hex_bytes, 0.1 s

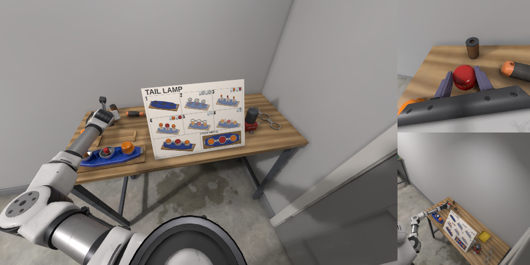R -493 506 616, -44 55 71, 85 1 52, 49. Base. Camera 539, 0 71 70, 100 0 0

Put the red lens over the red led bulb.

8167ED7368178017EF98B800800800
